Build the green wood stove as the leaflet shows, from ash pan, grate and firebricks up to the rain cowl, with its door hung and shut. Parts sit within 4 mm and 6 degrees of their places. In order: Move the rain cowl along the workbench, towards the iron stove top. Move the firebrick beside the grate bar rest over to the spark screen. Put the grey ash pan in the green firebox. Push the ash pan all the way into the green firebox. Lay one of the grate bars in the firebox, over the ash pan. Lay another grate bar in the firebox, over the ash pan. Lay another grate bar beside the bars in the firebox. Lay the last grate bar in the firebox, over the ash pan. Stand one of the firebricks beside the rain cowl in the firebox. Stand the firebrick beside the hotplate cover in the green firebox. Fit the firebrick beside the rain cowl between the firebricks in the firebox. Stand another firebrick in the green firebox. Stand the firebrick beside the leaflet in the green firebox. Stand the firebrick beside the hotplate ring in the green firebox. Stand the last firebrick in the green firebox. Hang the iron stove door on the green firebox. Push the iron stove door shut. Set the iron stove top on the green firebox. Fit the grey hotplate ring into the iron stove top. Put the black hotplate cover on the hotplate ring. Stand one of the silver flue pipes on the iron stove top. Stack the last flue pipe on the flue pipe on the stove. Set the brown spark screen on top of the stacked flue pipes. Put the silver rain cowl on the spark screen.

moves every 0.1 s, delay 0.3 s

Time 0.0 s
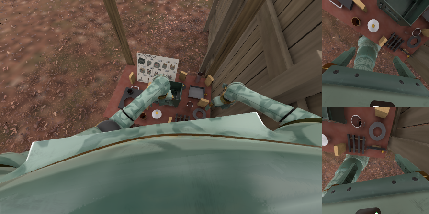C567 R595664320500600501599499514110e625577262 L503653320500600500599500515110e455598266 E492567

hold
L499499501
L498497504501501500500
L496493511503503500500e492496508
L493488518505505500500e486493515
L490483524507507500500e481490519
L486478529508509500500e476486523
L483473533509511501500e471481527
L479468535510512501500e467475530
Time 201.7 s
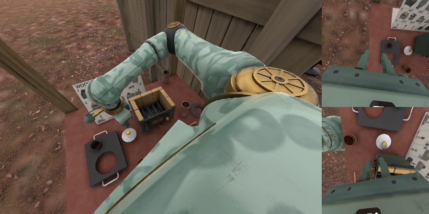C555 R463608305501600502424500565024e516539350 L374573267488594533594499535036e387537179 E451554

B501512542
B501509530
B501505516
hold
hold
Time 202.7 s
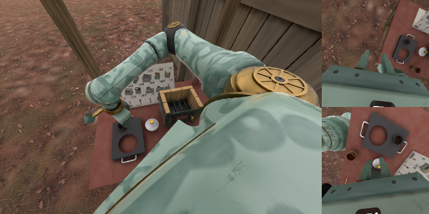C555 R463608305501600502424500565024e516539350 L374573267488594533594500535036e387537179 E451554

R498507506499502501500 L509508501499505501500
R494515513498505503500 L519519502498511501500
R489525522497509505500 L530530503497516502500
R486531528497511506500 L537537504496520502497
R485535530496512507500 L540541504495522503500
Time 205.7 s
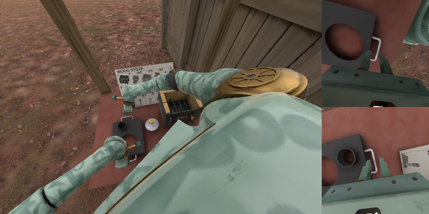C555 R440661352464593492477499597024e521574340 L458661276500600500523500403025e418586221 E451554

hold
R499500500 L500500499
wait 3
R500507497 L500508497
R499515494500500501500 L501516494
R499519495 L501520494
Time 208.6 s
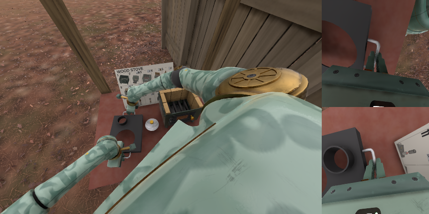C555 R446660355463593500496499600008e528572344 L450660277501600499503499400008e414583219 E451554

R515465508499515500500 L480466514500512501500
R515465507500515500500 L481466515500512500500
R515464506500515500500 L481466516501512500500
R515464505500515501500 L481466517501512501500
R515464504500515501500 L481466517501513501500
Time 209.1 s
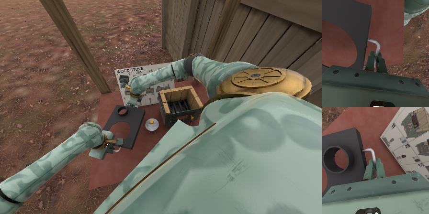C555 R454643359464593509522500598008e541562350 L439644283500600499477499403008e407572222 E451554

R514465503500515500500 L483466518500512500500
R514464502500515500500 L483466519500512500500
R513464501500515500500 L483467520501512501500
R512466501500514500500e509484502 L484467519501512501500
R510471500500512501500e507485502 L487472516501510500500
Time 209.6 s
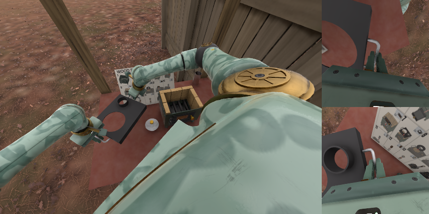C555 R463626362467593518546499589008e550554352 L428627292501600499453499412008e404562226 E451554

R508477500500509501500 L491478513501507500500
R504485500501506500500 L496488507
L499493502501500501500
R500496499
hold
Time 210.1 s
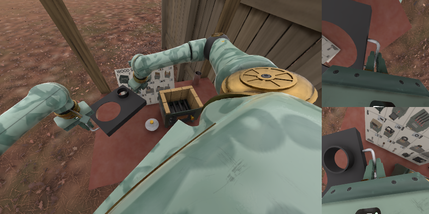C555 R469612362471593524564500577008e556547353 L421613301501600499435500424008e405554232 E451554

hold
B500499493
B500497482
L502497500 B500495468
B500493456
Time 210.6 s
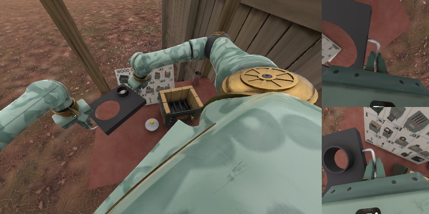C555 R469611362472593525565499576008e556546353 L420612302500600500435500424008e405553232 E451554

B499492445
B499490436
B499489429
B499488425
B499488423
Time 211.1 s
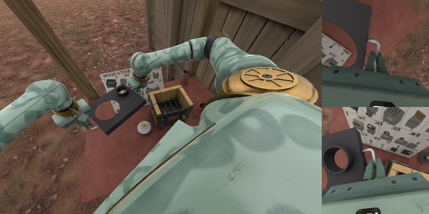C555 R469611362472593525565499576008e556546353 L420612302500600500435500424008e406554232 E451554

B499488424
B499489427
B499490433
B500491441
B500492452
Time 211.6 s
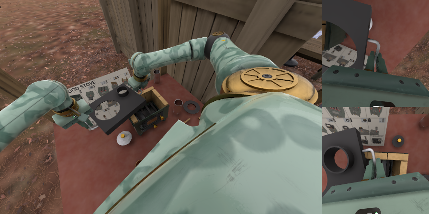C555 R469611362472593525564499576008e556546353 L420612302500600500435500424008e406554232 E451554

B500494464
B500497477
hold
hold
hold
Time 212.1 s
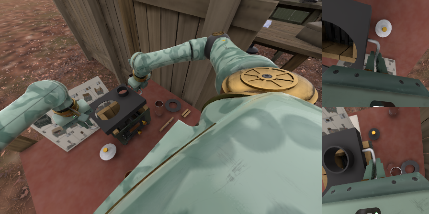C555 R469611362472593525565499576008e555546353 L420612302500600499435499424008e405553232 E451554

hold
hold
hold
hold
R501503499500500500500 L501503499
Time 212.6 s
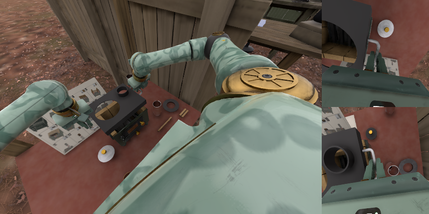C555 R469611362472593525565499576008e556546353 L420612302500600500435500424008e406554232 E451554

R502509501 L503510500
R503512501500500500500 L503512501
R502509501 L502510500
R501504499501500500500 L502505499
R501499499
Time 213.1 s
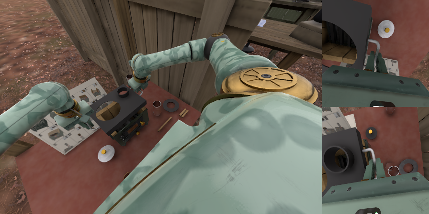C555 R469614363472593525564499577008e555547353 L421615302500600500435500424008e406555232 E451554

hold
hold
hold
hold
L501496499
R502496499
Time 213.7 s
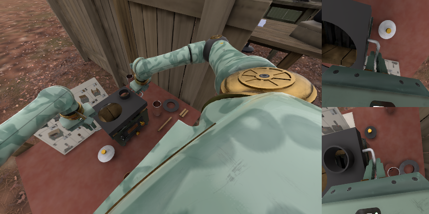C555 R469617363471593525563499577008e555549353 L421618303500600500435500424008e407557233 E451554

hold
R501496499500501500500
hold
R501497499
R501500498500502501500 L500500499
R502504498 L499504500
R501508498 L499508500501500500500
R501510498501502500500 L499510499
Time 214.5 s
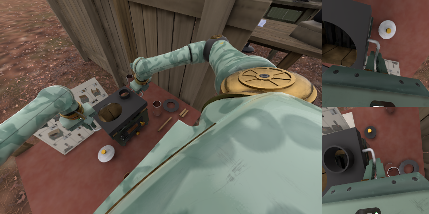C555 R469617363472593525563499577008e555549353 L421618303500600500435500424008e407557233 E451554

R501509498 L500509499500500501500
R501507498 L500508499
R502506499 L501507499
R501505499 L501506499
R501505499 L501505499
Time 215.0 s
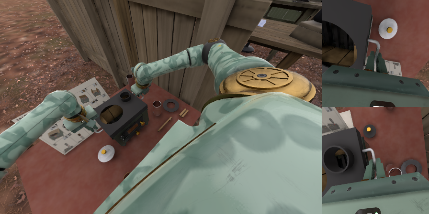C555 R469623363472592526565499576008e555551352 L421624303499600500434499425008e409560233 E451554

R501505498 L501505499
R501503499 L501503499
hold
hold
R501500499500500500514 L501500499500500500514
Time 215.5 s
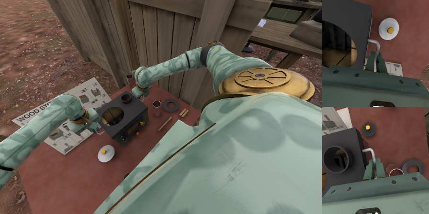C555 R469627363472592526565499576008e554553352 L421629303499600500434499425008e410563233 E451554

R501497499500499500500 L501497499
R501488499 L501487499
R500477499 L499477498500499500500
R500468499 L498474494500493499500
R503466500 L498476490500486498500
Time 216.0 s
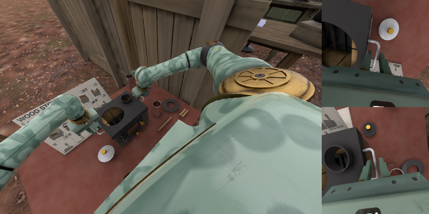C555 R469626363471592526564499577022e554553352 L421628303499600500434499425022e410563233 E451554

R515481504498500498500 L496483484499477496500
R529501509496500495500 L495491479499471495500
R538518513495500494500 L494494477499468495500
R541528513494500494503 L494495477499467495500
R542532513494500494500 L494495477499467495500
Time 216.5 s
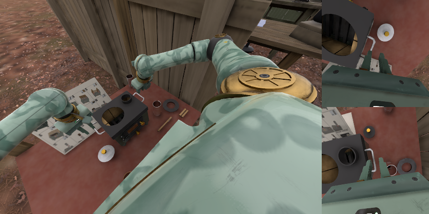C555 R474614364473593524564499577022e558547353 L419617298503600500455501411022e404557229 E451554

R542532513494500493500 L494495477500467495500
R542531513494501493500 L494495478500467495500
R542531513494501494500 L494495478500468495500
R542531513495500494500 L494495478501468496500
R541531513495500494500 L493495478501468496500
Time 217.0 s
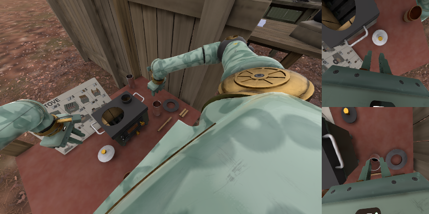C555 R495630372484598514564499577025e569548350 L417614286511599505514503401022e395554215 E451554

R539533512495501494500e498504500 L493495478502467496500
R536537511495501494500e494509500 L492495479503467496500
R527541510497500496500e489517500 L492495479503468497500
R519544506498500497500 L492495479503468497500
R510536503 L492494479504467498500
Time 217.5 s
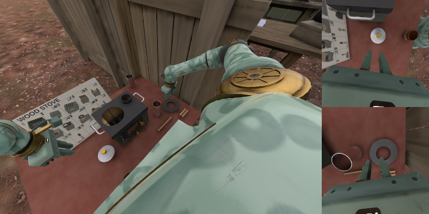C555 R517647379495600504565500576025e571550348 L413611274512598515568503427022e390552199 E451554

R504526500 L492495478504467498500
R501513499 L491495477504468498500
R500504500 L491495477504468498500
R499499500500500500500 L491495478504468499500
L492495480504469499500
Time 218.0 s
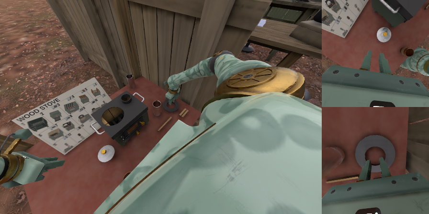C555 R524666381499600501565500576025e565560348 L409609263503596527598503479022e388549181 E451554

L493496483504475499500
L495497488503483499500
L498498494501491499500
hold
hold
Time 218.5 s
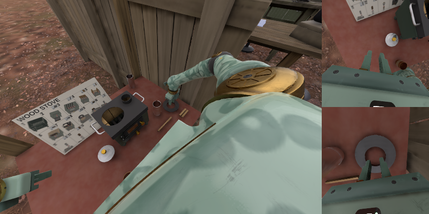C555 R524666381499600501565500576025e564560348 L405606253489594533595501531022e390547167 E451554

hold
L500500499
R500505500
R500514501500501500500
R500520500
R500520500
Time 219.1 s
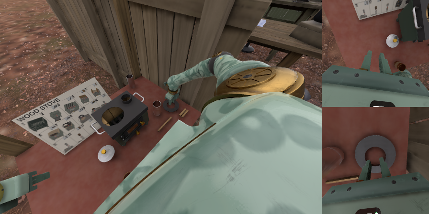C555 R524666381499600501565500576025e564560348 L404606252488594532593500536022e390547166 E451554

R500515500501500500535
R500506500
hold
hold
hold
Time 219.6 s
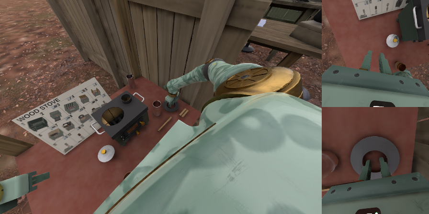C555 R524674381499600500565500576025e559567346 L404606252488594532593500536022e390547166 E451554

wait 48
R500498500
R500489500
R500476500
R500462500
R500453500
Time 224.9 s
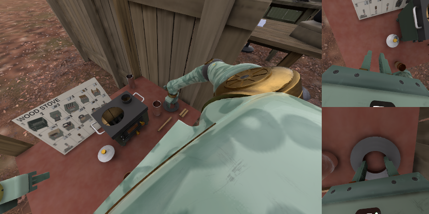C555 R524675381499600501565500576048e559567346 L404606252488594532593500536022e390547166 E451554

R499447500
R499444500
R499443500
R497443499
R492444496
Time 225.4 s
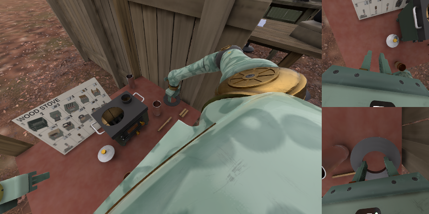C555 R524653381499600501565499576048e569555348 L404606252488594532593500536022e390547166 E451554

R486446492
R476453485
R467461479e492491505
R459471474
R456480472
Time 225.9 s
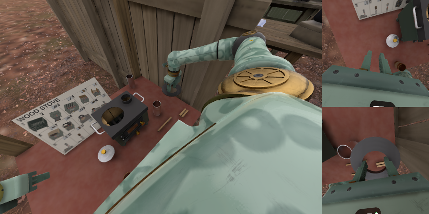C555 R521628379499600501565499576048e579543346 L404606252488594532593500536022e390547166 E451554

R453486470499500500500
R454489470
R454490469500500500500
R454490469
R454490469
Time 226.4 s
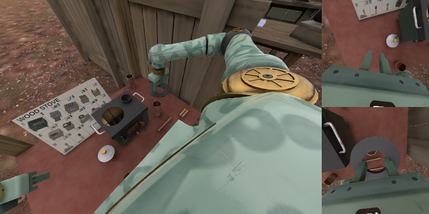C555 R498614364500600501566500575048e569542350 L404606252488594532593500536022e390547166 E451554

R454490470
R454491470
R455490470
R455490470
R455490470
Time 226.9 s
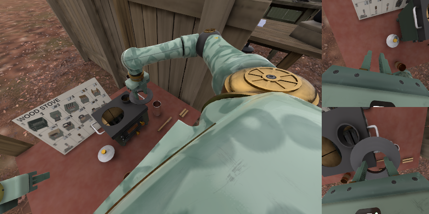C555 R473610348500600501566499575048e547544354 L404606252488594532593500536022e390547166 E451554

R454492470
R456496470
R462510475
R470524480
R483529488
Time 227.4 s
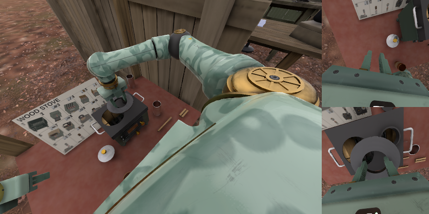C555 R449607332500600501566500575048e521544351 L404606252488594532593500536022e390547166 E451554

R495524496 L501499500
R501513500
hold
R501498500
hold
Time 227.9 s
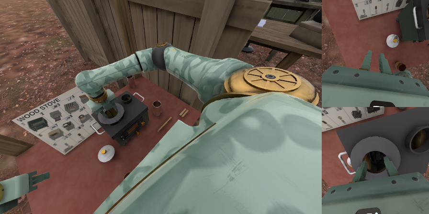C555 R438619325500600501566500575048e507551344 L404606252488594532593500536022e390547166 E451554

hold
hold
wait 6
R500503499
R500508498500499500500
R500510498
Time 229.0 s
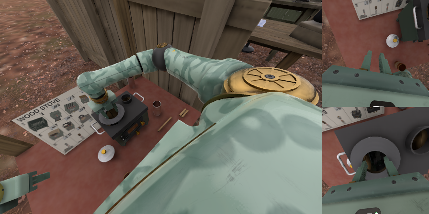C555 R438620325500600501566500575048e507552344 L404606252488594532593500536022e390547166 E451554

R500508499
hold
R501499500
hold
hold
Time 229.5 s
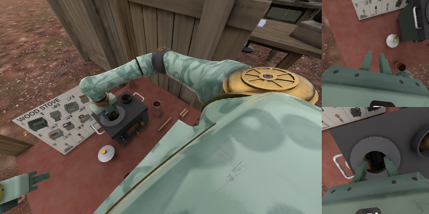C555 R438624325499600500565500576048e507554343 L404606252488594532593500536022e390547166 E451554

R500499500500500500490
R500498500500500500490
R500493499500500500490
R501488499
R501486500
R501488500
R500492500
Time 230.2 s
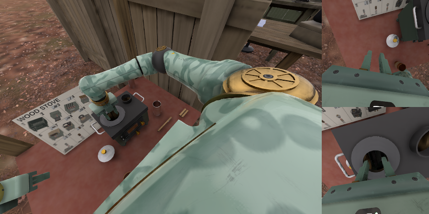C555 R438622325499600500565500576037e507554343 L404606252488594532593500536022e390547166 E451554

hold
hold
hold
hold
hold
hold
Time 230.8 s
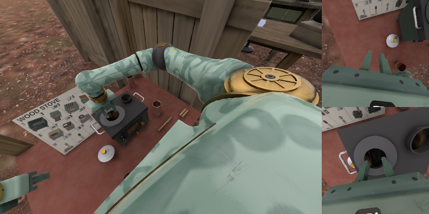C555 R438618325499600500565500576037e507551344 L404606252488594532593500536022e390547166 E451554

R500500500
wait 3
L500489500
L500477500
L500465500
L501456500
L500450500
L500449500
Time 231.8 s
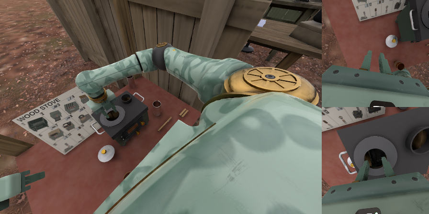C555 R438618325499600500565500576037e507551344 L404601252488594532593500536022e390545166 E451554

L500448500
L500448500
L501450500
L501453501
L500462501
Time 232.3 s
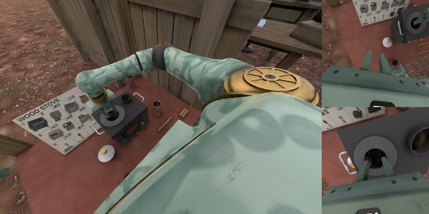C555 R438618325499600500565500576037e507551344 L404574252488594533593500536022e389532166 E451554

L500473500499500500500
L500486500
hold
hold
hold
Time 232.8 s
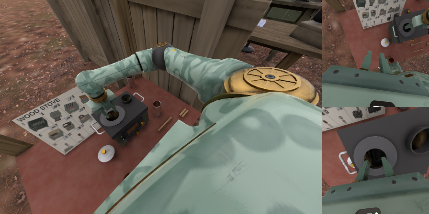C555 R438618325499600500565500576037e507551344 L404555252488594532593500536022e389521168 E451554

L501500499
E502498
E515481
E537453
E559424
E571409
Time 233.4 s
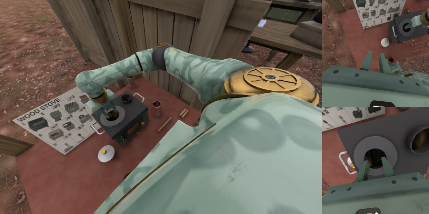C554 R438618325499600500566500575037e507551344 L404554252488594532594500535022e389520169 E452554

E565417
E543445
hold
hold
hold
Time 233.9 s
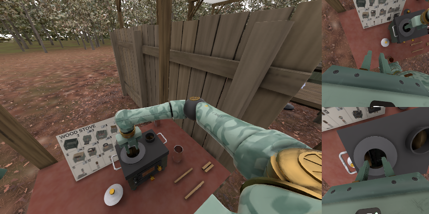C532 R469627335499600500585500553037e540560333 L415562276498594534600500506022e376529200 E469532

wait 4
L500500500
L500502500
Re500499502 L500505500e500503499
Re501501504 L500507500e500505499
R501499500 L500508500e499508500
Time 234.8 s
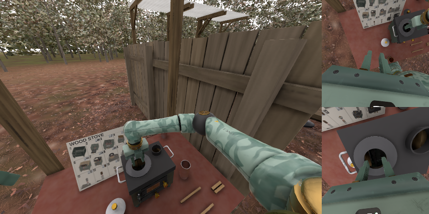C529 R474628336499600500587500549037e545561331 L418564280499594534600500502022e375530206 E471529

Re501504504 L501510500e499510501
Re501505504 L501511499e499512501
Re501506504 L500514499e498514501
Re501506505 L500515500e498515502
Re501506506 L500517500e498517502
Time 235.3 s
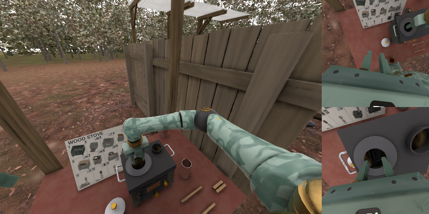C529 R474623335499600500587500549037e546557331 L418564278499594534600500502022e376529205 E471529

R500499500e500507506 L500518500e498519502
Re500507506 L500519500e497519502
Re500508506 L501520499e497520503
Re500508506 L501521499e497521503
Re500507506 L500522500e497521502
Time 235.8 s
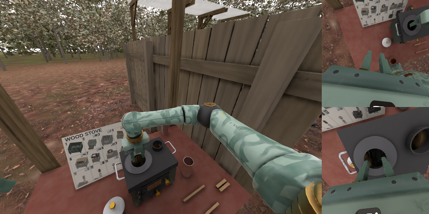C529 R476614333499600501587500549037e548552332 L420564276499594534600500502022e376528203 E471529

Re500507506 L500522500e497521502
Re500508506 L500523499e497521503
Re500507506 L500522500e497521503
Re499507506 L500521500e497521504
Re499508506 L501520499e496521504
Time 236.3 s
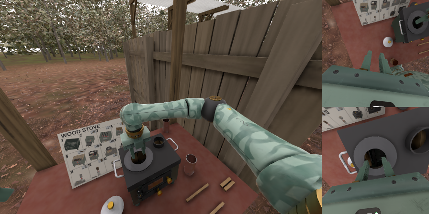C529 R478603329499600501587501549037e551545331 L422565273499594534600500502022e376529201 E471529

Re499508506 L501520499e496520504
Re499507506 L500520500e496521504
Re499507506 L500521500e496522504
R500500500e499508506 L500520500e496522504
Re498508506 L500519499e496521504
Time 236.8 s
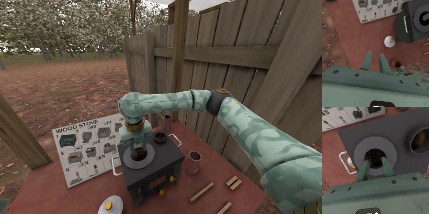C529 R480592325499600501587501549037e553538330 L424565268499594534600500502022e377528198 E471529

Re498508506 L501518499e496521505
Re498508505 L501518499e496520505
R501500500e498506504 L500516500e497517504
Re498505503 L500514500e497514503
Re498505503 L501513499e497513503
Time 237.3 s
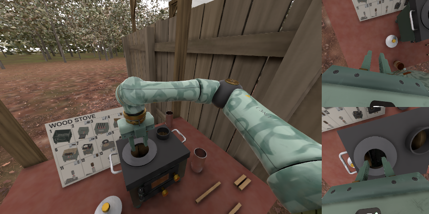C529 R483579319499600500587501549037e555529328 L427563263499594534600500502022e378527195 E471529

R500501500e499505503 L501511499e497511503
Re498504502 L500509499e497510503
Re498502501 L500507500e498508501
Re499502501 L501506499e499506501
L501504499
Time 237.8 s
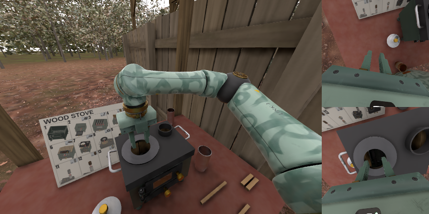C529 R485571316499600500587501549037e557524326 L429562259499594534600500502022e378527193 E471529

hold
L500500499
hold
hold
hold
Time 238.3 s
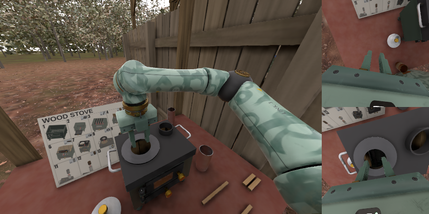C529 R486570315499600500587501549037e557523326 L430563258499594534600500502022e378528193 E471529

R501488501501499500500
R501476504501498500500
R504471513502494502500
R507474524502489505503
R509487532503485506500
R510500535504483506500
